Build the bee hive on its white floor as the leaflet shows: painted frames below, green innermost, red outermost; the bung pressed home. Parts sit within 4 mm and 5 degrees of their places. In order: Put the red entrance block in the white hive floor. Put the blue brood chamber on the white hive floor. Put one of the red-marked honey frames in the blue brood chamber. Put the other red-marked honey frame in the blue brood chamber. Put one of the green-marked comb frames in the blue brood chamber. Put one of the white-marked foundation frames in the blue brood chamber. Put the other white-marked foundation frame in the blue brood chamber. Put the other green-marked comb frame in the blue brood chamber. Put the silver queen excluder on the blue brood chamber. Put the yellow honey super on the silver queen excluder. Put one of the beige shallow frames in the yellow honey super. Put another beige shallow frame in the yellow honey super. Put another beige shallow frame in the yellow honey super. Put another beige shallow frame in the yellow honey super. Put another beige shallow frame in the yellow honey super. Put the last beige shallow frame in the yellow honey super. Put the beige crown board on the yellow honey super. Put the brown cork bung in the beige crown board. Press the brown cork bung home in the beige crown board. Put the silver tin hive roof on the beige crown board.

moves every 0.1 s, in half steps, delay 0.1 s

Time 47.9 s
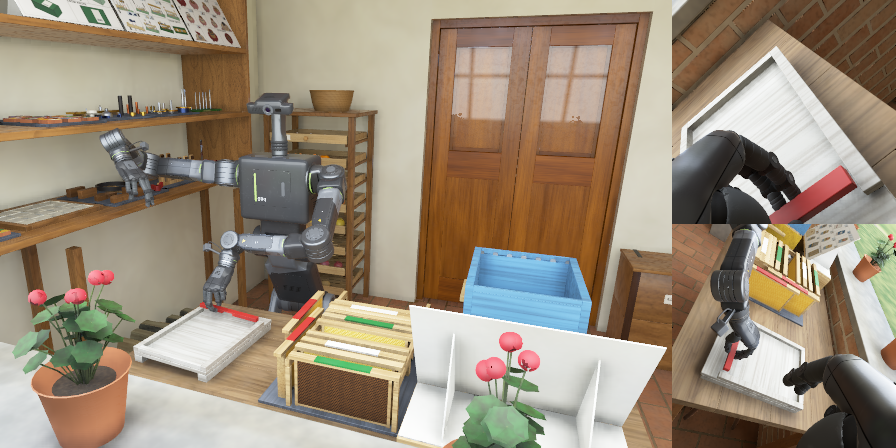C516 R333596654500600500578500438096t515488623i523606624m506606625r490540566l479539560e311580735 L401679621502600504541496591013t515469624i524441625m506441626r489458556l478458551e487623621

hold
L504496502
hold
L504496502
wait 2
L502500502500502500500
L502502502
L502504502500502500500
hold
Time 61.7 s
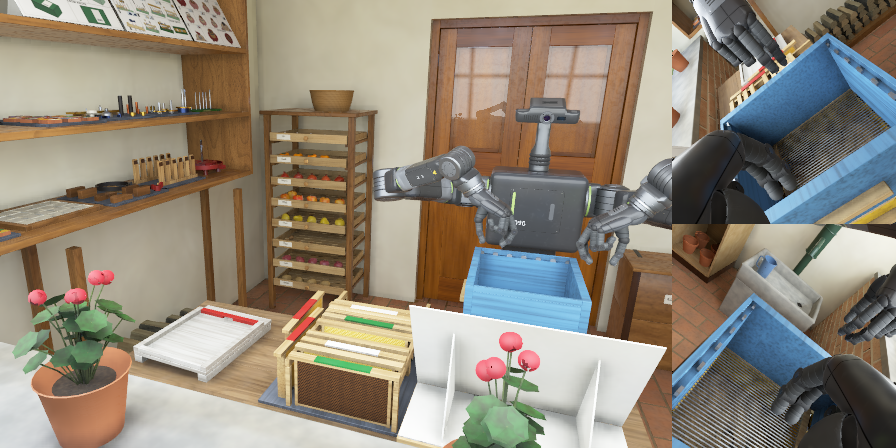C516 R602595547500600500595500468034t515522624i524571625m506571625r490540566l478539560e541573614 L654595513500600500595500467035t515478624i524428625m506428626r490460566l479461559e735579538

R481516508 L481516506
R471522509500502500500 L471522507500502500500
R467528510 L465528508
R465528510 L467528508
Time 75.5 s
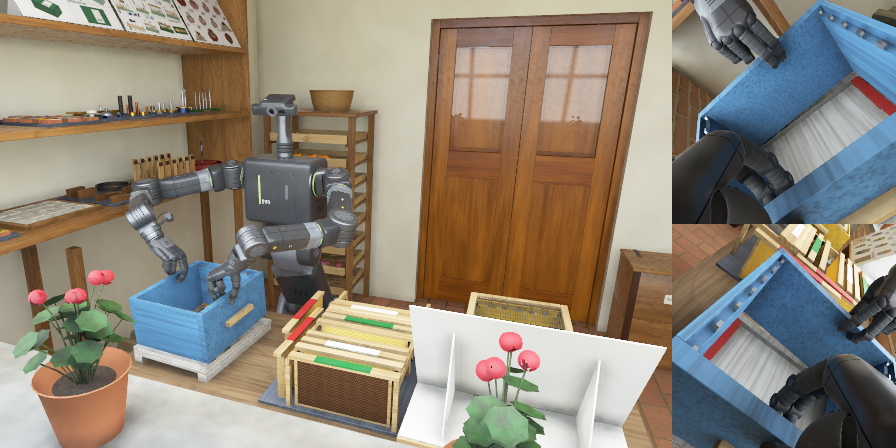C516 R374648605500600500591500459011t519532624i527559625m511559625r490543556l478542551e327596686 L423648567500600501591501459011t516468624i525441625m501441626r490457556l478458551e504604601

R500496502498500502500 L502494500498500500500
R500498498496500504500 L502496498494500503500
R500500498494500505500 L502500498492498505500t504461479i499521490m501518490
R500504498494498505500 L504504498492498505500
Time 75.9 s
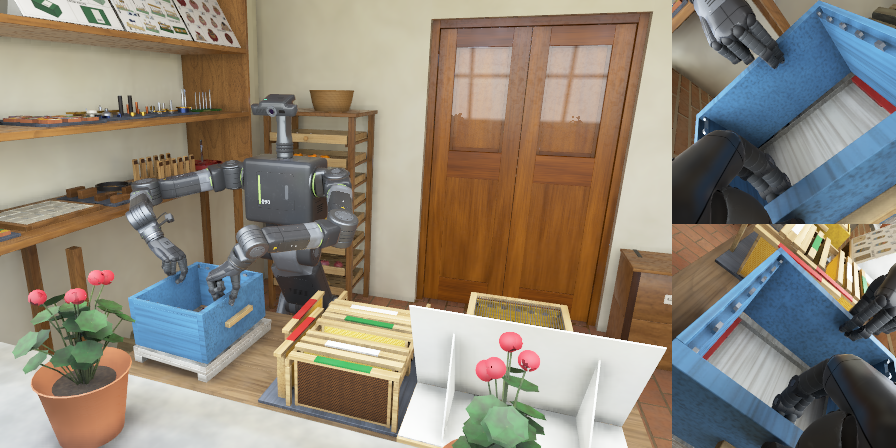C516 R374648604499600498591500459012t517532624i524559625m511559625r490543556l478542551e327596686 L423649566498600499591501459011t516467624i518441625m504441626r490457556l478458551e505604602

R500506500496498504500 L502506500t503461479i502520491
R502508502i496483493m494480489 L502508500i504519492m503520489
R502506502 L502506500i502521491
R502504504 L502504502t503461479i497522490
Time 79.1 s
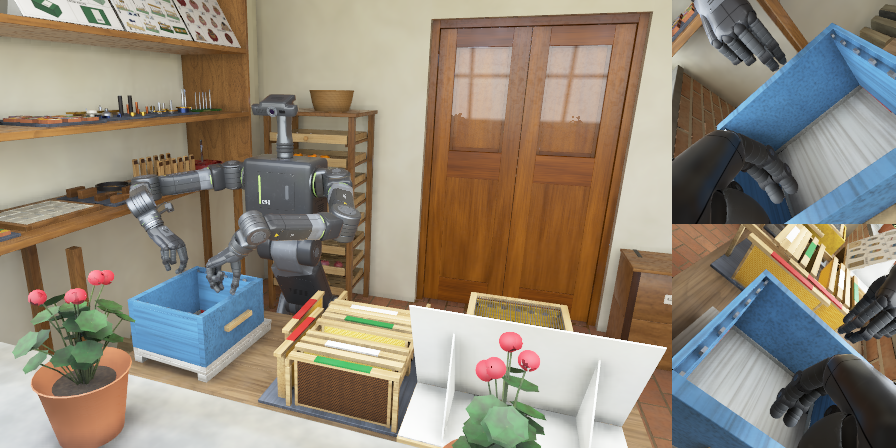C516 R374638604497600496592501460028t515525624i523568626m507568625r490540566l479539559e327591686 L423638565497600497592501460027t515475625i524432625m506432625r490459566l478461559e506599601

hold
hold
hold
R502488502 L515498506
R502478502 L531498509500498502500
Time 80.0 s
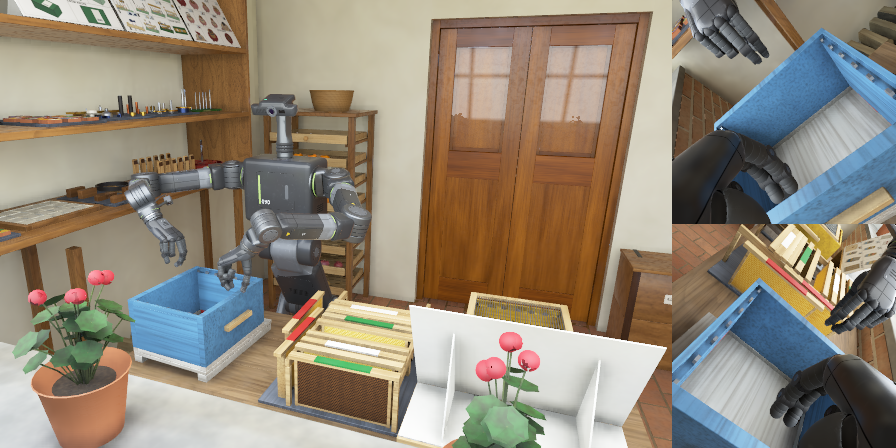C516 R374629604497600496592501460028t515525624i523568626m507568625r490540566l479539559e327587685 L435638568496600497592502462027t515475625i524432625m506432625r490459566l478461559e522601603

R495414513e500460502 L610504526
R485424524500504500500 L605508525504496500500
R465444546500508500500 L601520525504496502500
R451460564502512498500 L597532523504496502500
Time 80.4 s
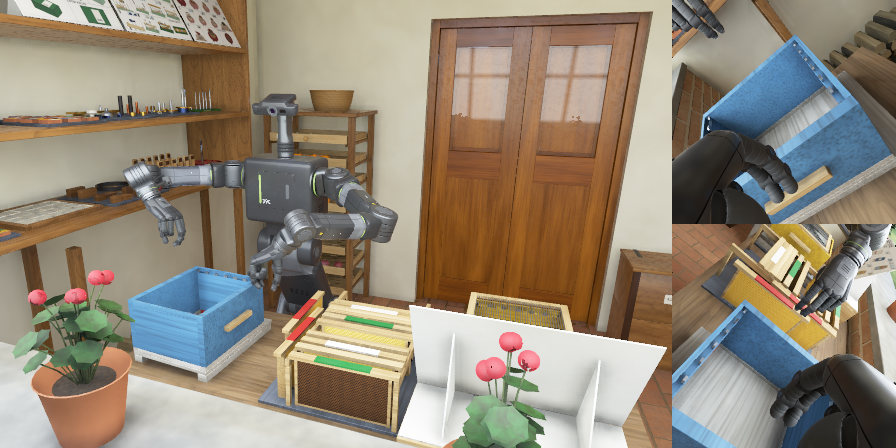C516 R372613607497600496591501458028t515525624i523568626m507568625r490540566l479539559e325581689 L456639573495600499593504464027t515475625i524432625m506432625r490459566l478461559e541602611

R439474581502514498500 L593542524504496500500e576500546
R435480590502514498500 L587548521502496500500
R432486594502516498500e473502604 L568552517502496500500
R434486592502516498500e481498601 L545550511
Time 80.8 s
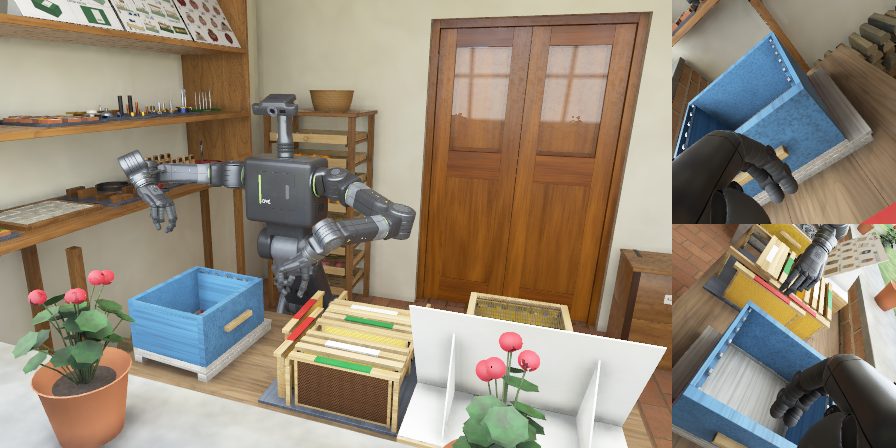C516 R361609622498600497587500450028t515525624i523568626m507568625r490540566l479539559e319581707 L474648577495600501594505467027t515475625i524432625m506432625r490459566l478461559e554602620

R432486590504516498500e487496602 L523542506
R432488590504516498500 L508530501
R432486592504516500500
R432486592502516500500 L498504502
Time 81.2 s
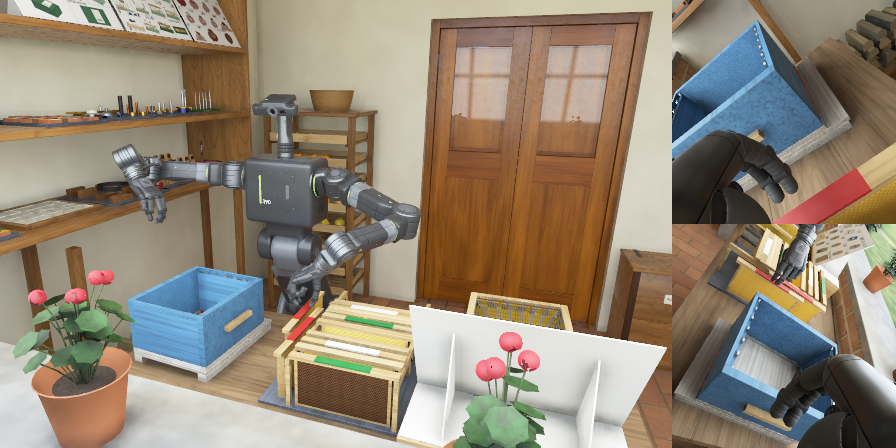C516 R347606639499600498581500441028t515525624i523568626m507568625r490540566l479539559e317581727 L478655578495600501595505468027t515475625i524432625m506432625r490459566l478461559e555604621

R439486583502514500500
R448488574502512498500
R464492554502508498500
R477494533502506500500
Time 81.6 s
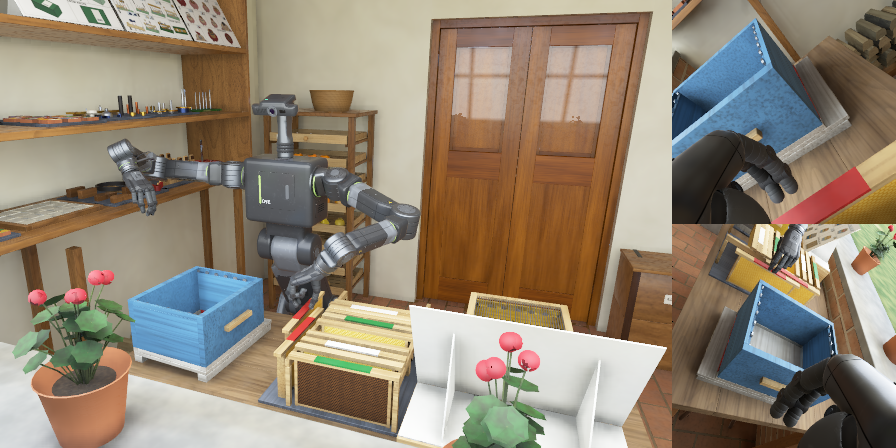C516 R336604655500600499575499434028t515525624i523567626m507568625r490540566l479539559e319583741 L478656578495600501595505468027t515475625i524432625m506432625r490459566l478461559e555604621

R489496513
hold
R500498500500500500500
hold
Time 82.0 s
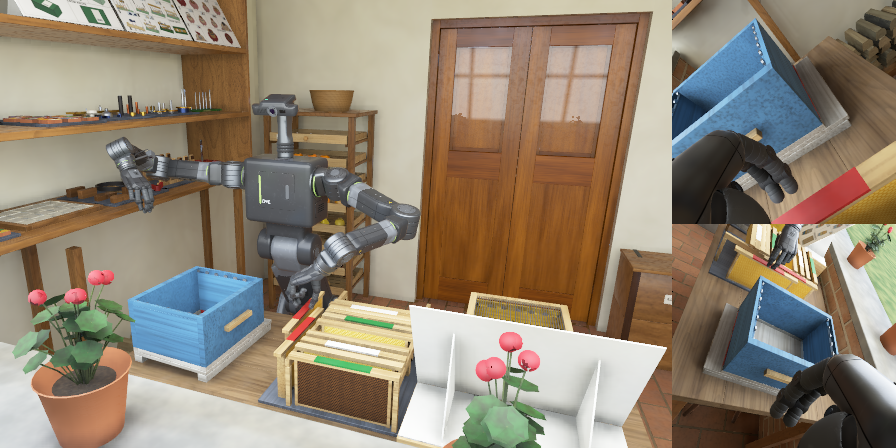C516 R334604657500600500574500432028t515525624i523567626m507568625r490540566l479539559e319583742 L478656578495600501595505468027t515475625i524432625m506432625r490459566l478461559e555604621

hold
L502498504
L504500504502500500500
L504504504
L502510502
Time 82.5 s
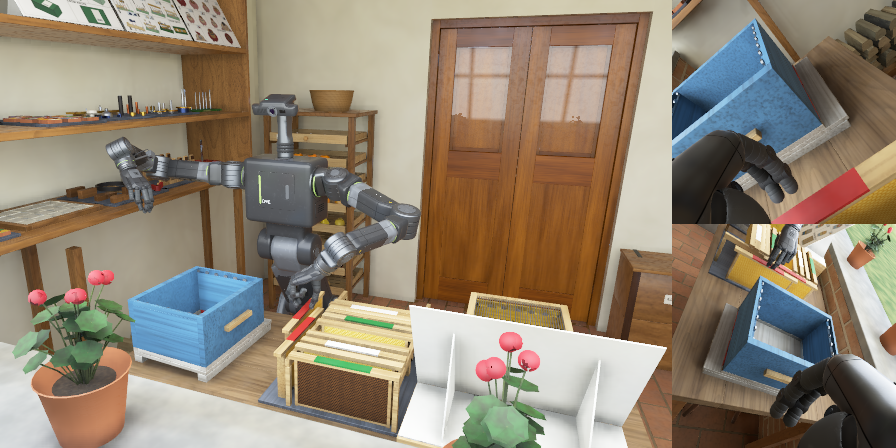C516 R334604657500600500574500432028t515525624i523567626m507568625r490540566l479539559e319583742 L478656578495600502595505468027t515475625i524432625m506432625r490459566l478461559e555604621

L500512502500500498500
L500512500498500496500
L500510500
L500508500
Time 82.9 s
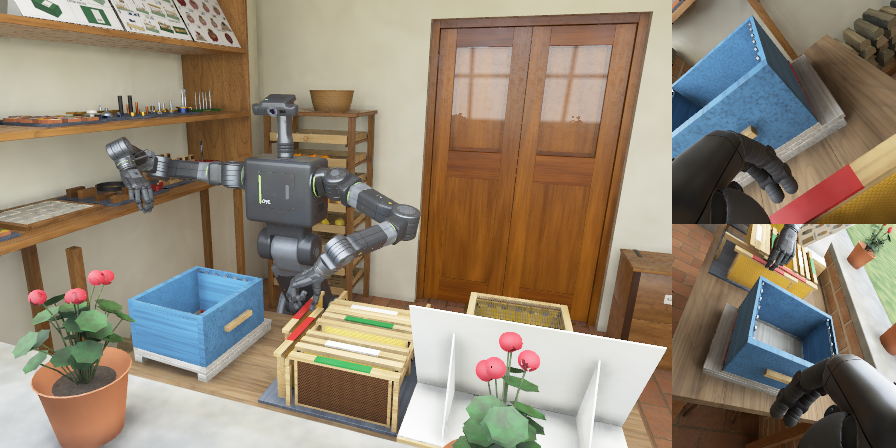C516 R334604657500600500574500432028t515525624i523567626m507568625r490540566l479539559e319583742 L478658578497600501595504468027t515475625i524432625m506432625r490459566l478461559e555605621

hold
hold
hold
Lt500496500i500501501m500503500
Lt500494500i500503501m500505500
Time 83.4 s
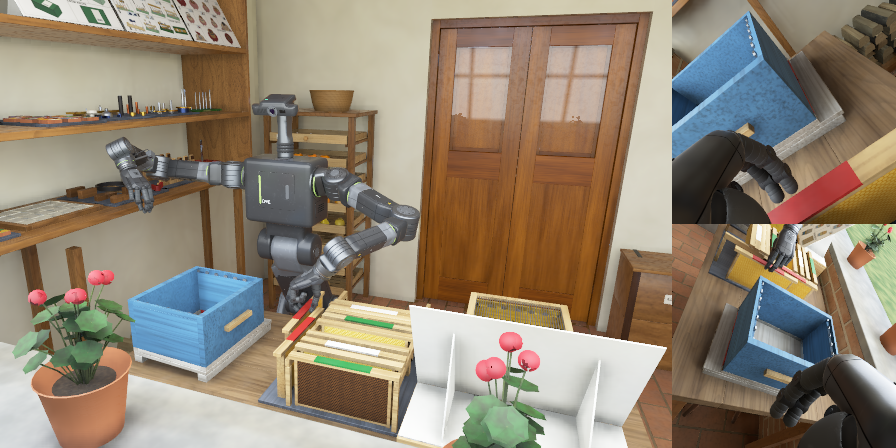C516 R334604657500600500574500432028t515525624i523567626m507568625r490540566l479539559e319583742 L478659578497600501595503468027t515474625i524432625m506432625r490459566l478461559e555605621

Lt500494500i500504500m500505500
L500498502t500500499i500506500m500505500
Li500506500m500500499
Li500506500m500499500
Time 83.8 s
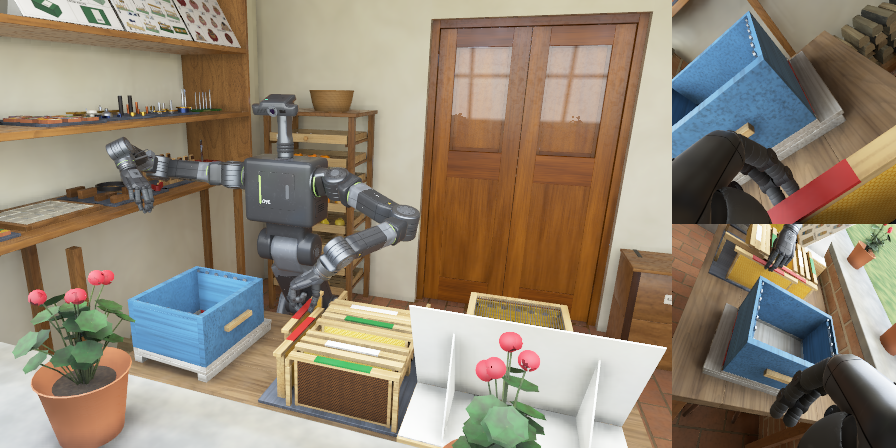C516 R334604657500600500574500433028t515525624i523567626m507568625r490540566l479539559e319583742 L478659578497600501595504468020t515472625i524437626m506437626r490459566l478461559e555605621

Lt500497500i500502500m500501500
Lt501486497i499505498m500507498r500500499l501500499
Lt502476493i498510496m499512496r500500497l501500497
Lt503471489i497514494m499513494
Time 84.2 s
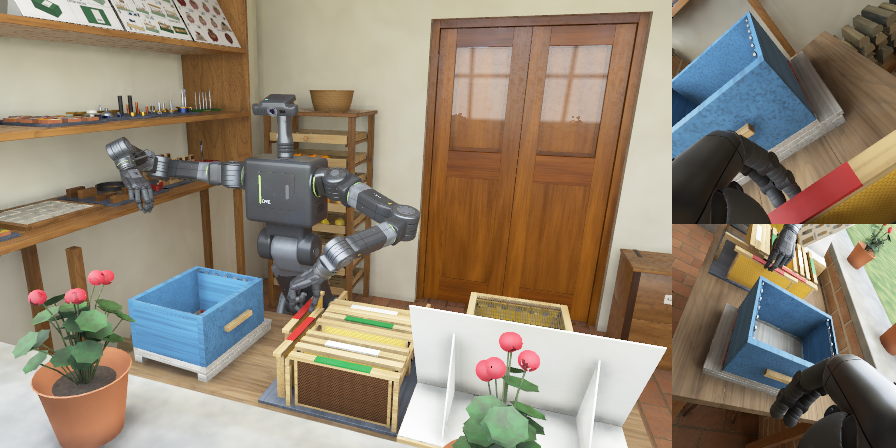C516 R334604657500600500574500432028t515525624i523567626m507568625r490540566l479539559e319583742 L478659579497600501595504468018t515472624i524439626m507439625r490459566l479461559e555605621

Lr500500497l501500497
Lt503471489i498515494m499513494r500500497l501499498
Lt503472489l501499498
Lr499500497l500500498
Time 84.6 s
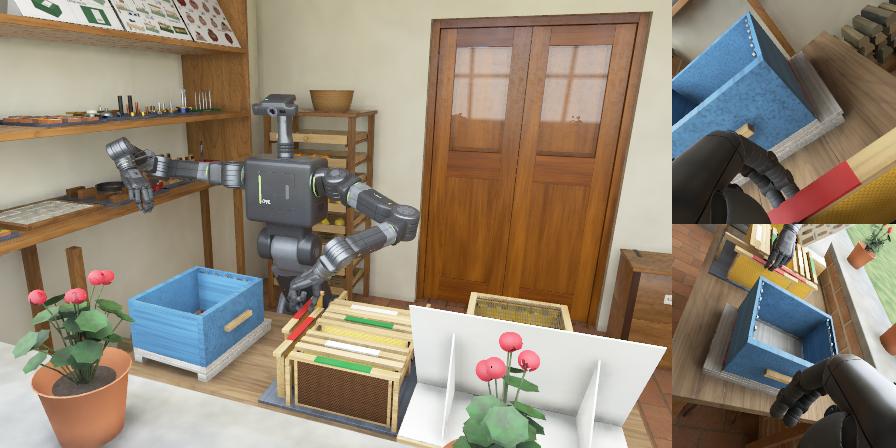C516 R334604657500600500574500432028t515525624i523567626m507568625r490540566l479539559e319583742 L478659579497600501595504468016t515470624i524439625m506439625r491459562l479460555e555605621

hold
Lr500500497l500500498
L500496500
L500492500
L500478500r500499498l500499499
L500456500
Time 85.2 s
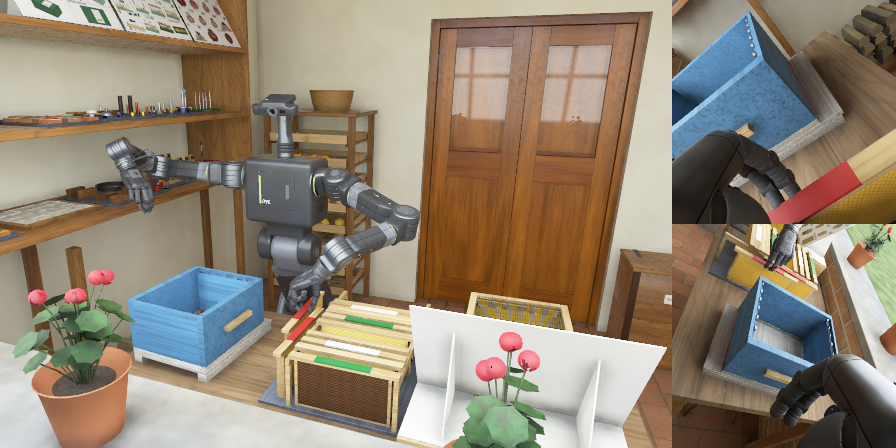C516 R334604657500600500574500432028t515525624i523567626m507568625r490540566l479539559e319583742 L478659579497600501595503468016t515470624i525439625m505439625r490460558l479460552e555605621

L500428500
L502402502r499499499l500499499
L500384502
L500376502e499460490
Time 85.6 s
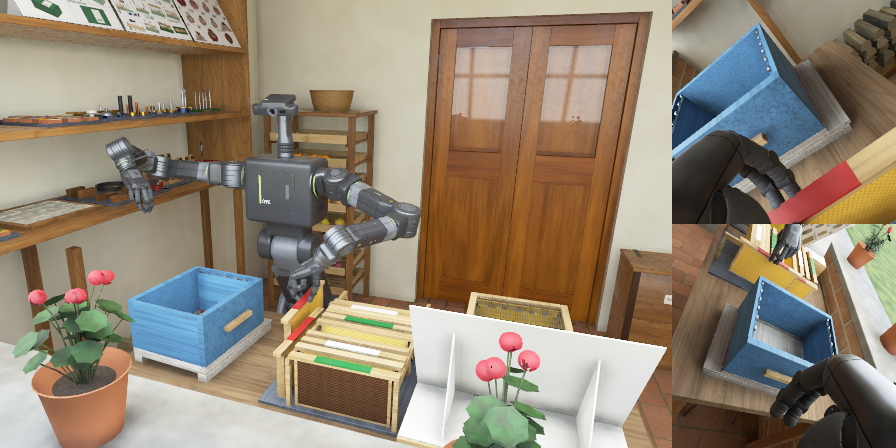C516 R334604657500600500574500432028t515525624i523567626m507568625r490540566l479539559e319583742 L478645578497600501595504468016t515470624i525440625m505439625r490458556l478459551e556600621

L500374502
L502372502
L496376502
L488386503
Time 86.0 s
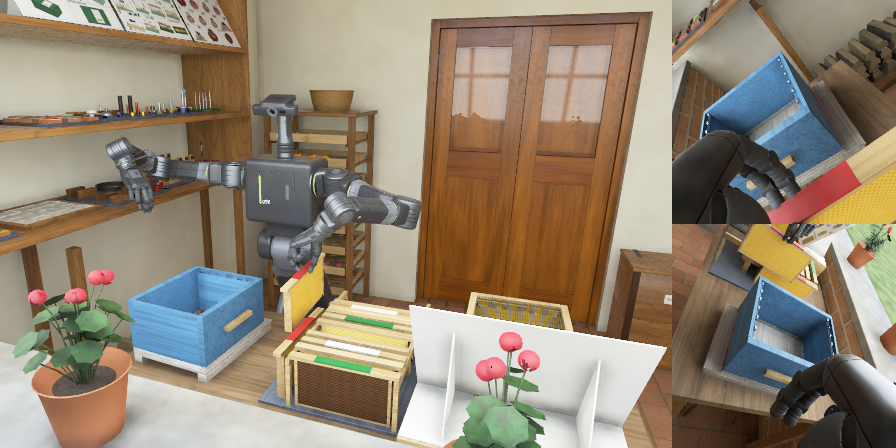C516 R334604657500600500574500432028t515525624i523567626m507568625r490540566l479539559e319583742 L478622578497600501595503468016t515470624i525440625m505439625r490458556l478458551e554593618

L468406506500502500500
L443428510
L417456515500502500500e446480464
L396478520500502500500
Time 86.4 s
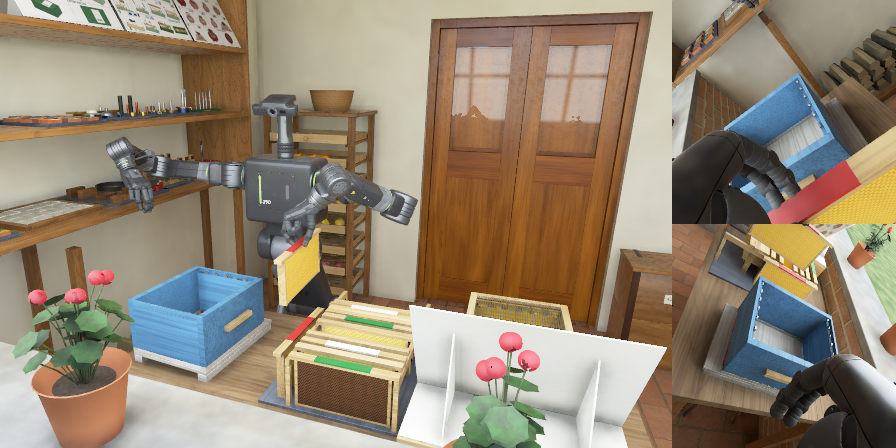C516 R334604657500600500574500432028t515525624i523567626m507568625r490540566l479539559e319583742 L471605579497600501594504467016t515470624i525440625m505439625r490458556l478458551e546589612

L384492521500504500500
L378496524500504502500
L380496521
L382494523500502502500e410490470
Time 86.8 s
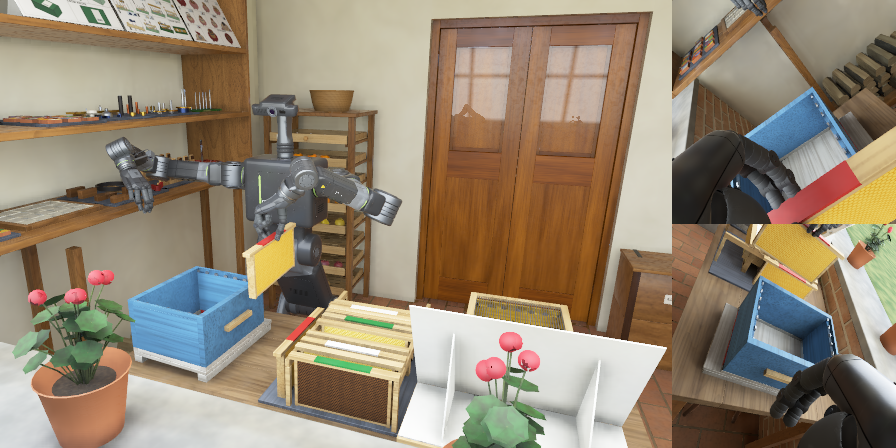C516 R334604657500600500574500432028t515525624i523567626m507568625r490540566l479539559e319583742 L448604583497600502594504465016t515470624i525440625m505439625r490458556l478458551e530589604

L384494523e411486476
L382494523500504502500e405484480
L380496523
L382494521498504502500
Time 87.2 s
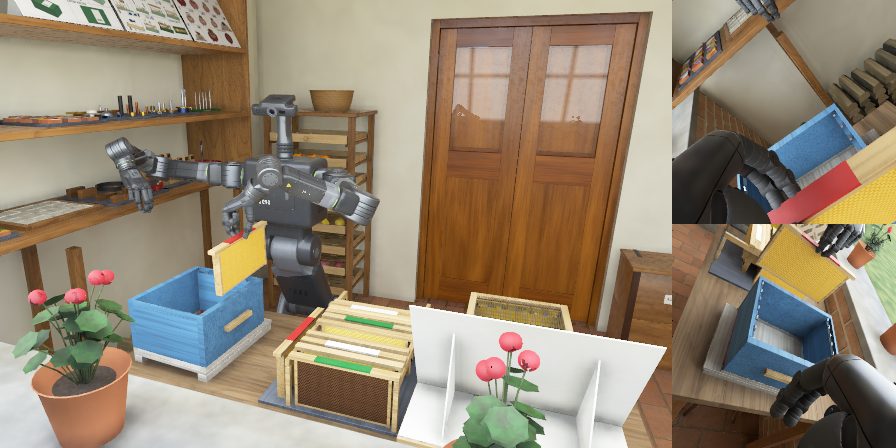C516 R333604657500600500574500433028t515525624i523567626m507568625r490540566l479539559e319583742 L425604587496600503593504463016t515470624i525440625m505439625r490458556l478458551e511586600

L384494521
L384494521498502502500
L384496523500502502500
L388496523500504502500e388478521
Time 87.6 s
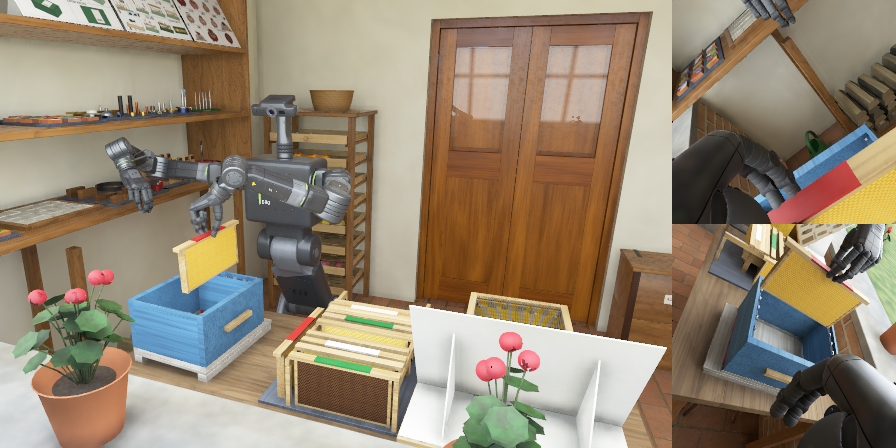C516 R333604657500600500574500432028t515525624i523567626m507568625r490540566l479539559e319583742 L401604590496600502592504461016t515470624i525440625m505439625r490458556l478458551e490584600

L400504521
L417514517
L443536510
L470554505
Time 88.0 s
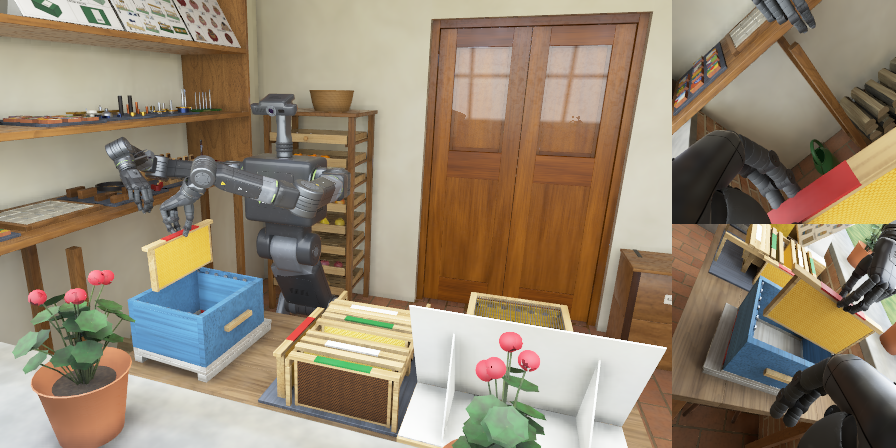C516 R333604657500600500574500433028t515525624i523567626m507568625r490540566l479539559e319583743 L382607594496600503591505460016t515470624i525440625m505439625r490458556l478458551e474583605

L490572503t504472489i496516494r500499500
L500586502
L502590502e504546500
L500590504498502500500
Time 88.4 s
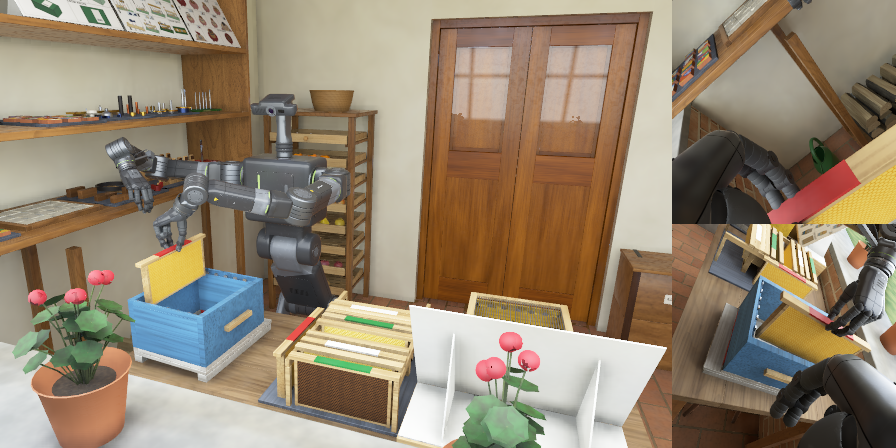C516 R334604657500600500574500433028t515525624i523567626m507568625r490540566l479539559e319583742 L379622594496600503592505460016t515470624i523439626m505439625r490457556l478458551e474592605

L499578506
L495564507
L494544505
L498526502
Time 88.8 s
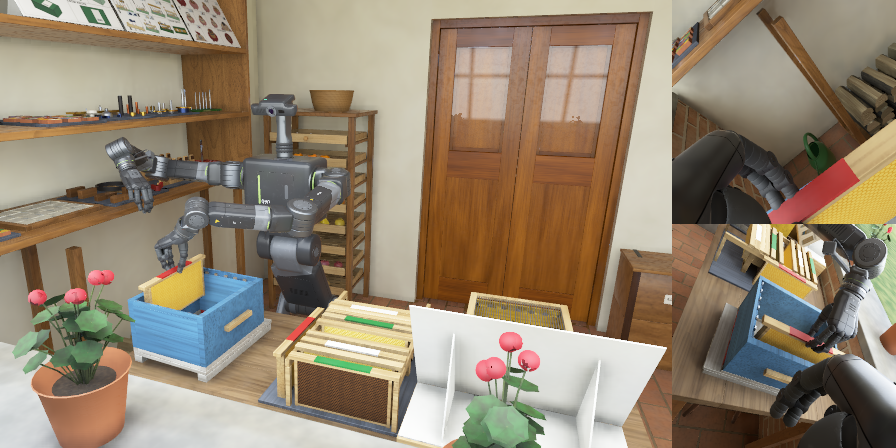C516 R333604657500600500574500433028t515525624i523567626m507568625r490540566l479539559e319583743 L378638595496600502591505459016t515470624i523439626m505439625r490457556l478458551e473599606

L502512502
hold
Lt502472489m501513494
hold
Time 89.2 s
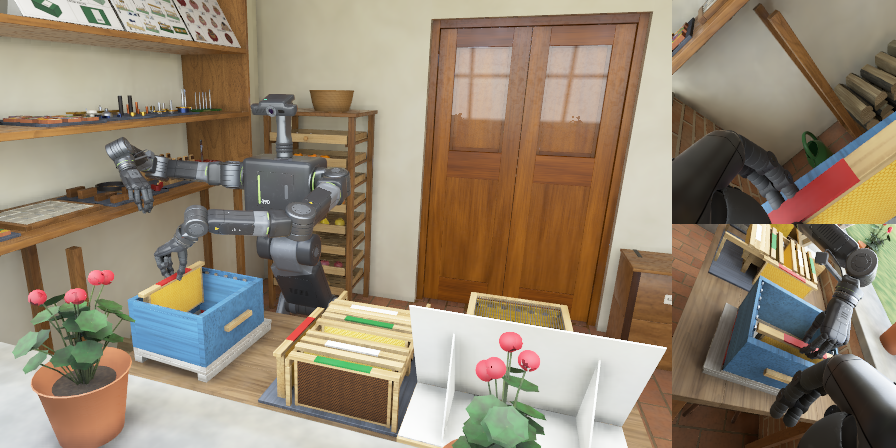C516 R333604657500600500574500432028t515525624i523567626m507568625r490540566l479539559e319583743 L377641595496600502591505459016t515470624i523439626m505439625r490457556l478458551e473601606

hold
hold
hold
L504492502
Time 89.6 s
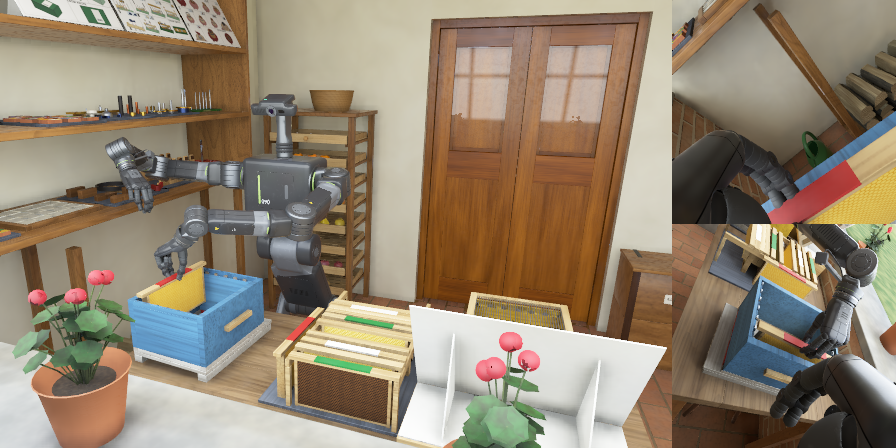C516 R333604657500600500574500432028t515525624i523567626m507568625r490540566l479539559e319583742 L377641595496600502591505459016t515471624i523440626m508439625r490457556l478458551e473600606

hold
hold
hold
L502498502
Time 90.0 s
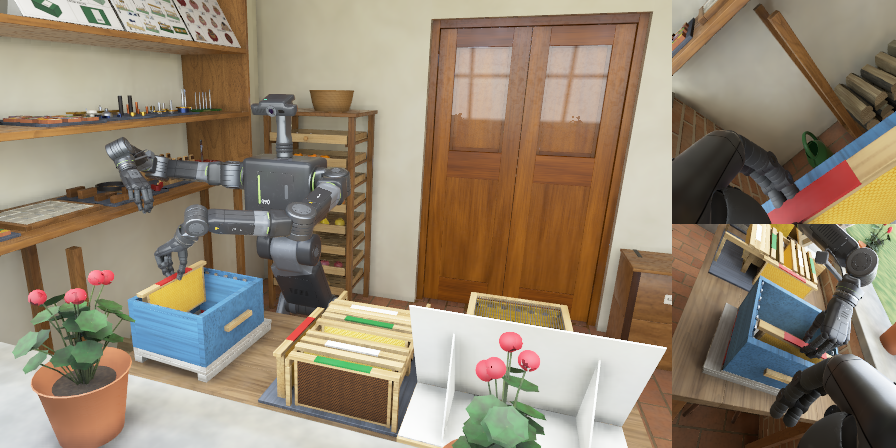C516 R333604657500600500574500432028t515525624i523567626m507568625r490540566l479539559e319583742 L377640595496600502591505459016t515471624i523440626m508439625r490457556l478458551e473600606

L502502504498498500500
L502508504496498502500
L502510504496498502500
L504510502496498500500
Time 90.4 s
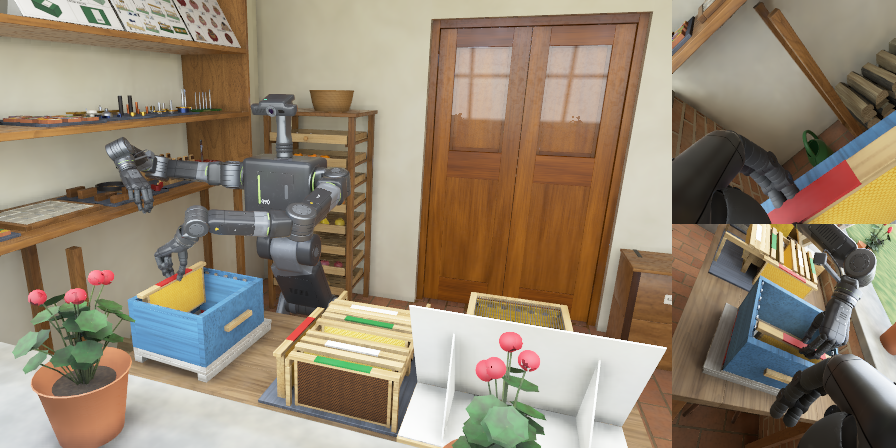C516 R333604657500600500574500433028t515525624i523567626m507568625r490540566l479539559e319583742 L377642595495600500592505460016t515471624i523440626m508439625r490457556l478458551e474602606

L502506504498498500500
L502502502i498515494
hold
hold
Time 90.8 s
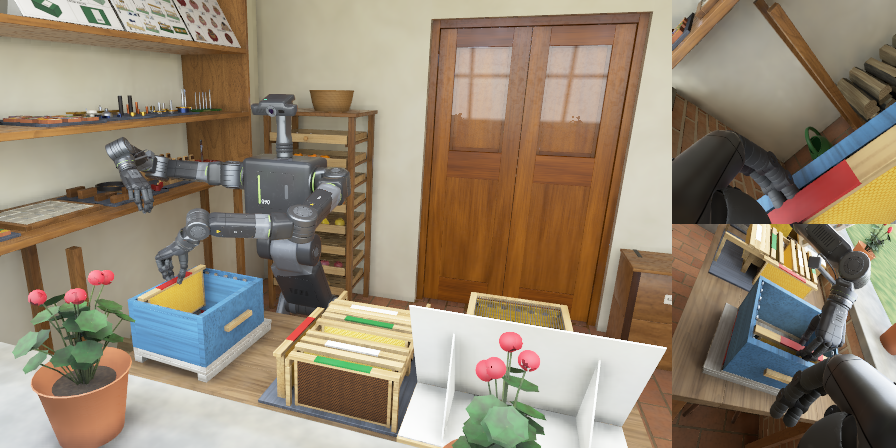C516 R333604657500600500574500433028t515525624i523567626m507568625r490540566l479539559e319583742 L377644595495600499592504461016t515471624i523439626m508439625r490457556l478458551e475602606

hold
L504498502t502478493i499511496m498510496
Lt500492498i500504499m499503499
Lt500501500i500499500m501500500
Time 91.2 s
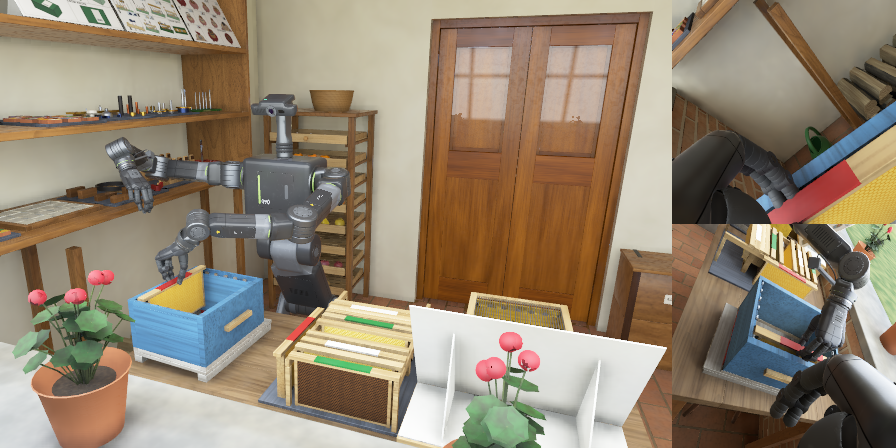C516 R333604657500600500574500432028t515525624i523567626m507568625r490540566l479539559e319583742 L377645595495600499592504461016t515471624i523439626m507439625r490457556l478458551e475603606

L502492502t500501500m501499500
L502490502t500501500i499498500m501498500
L502492502t500505500i500493500m499493500r500501504l500501501
L504486502t500503500l501502505
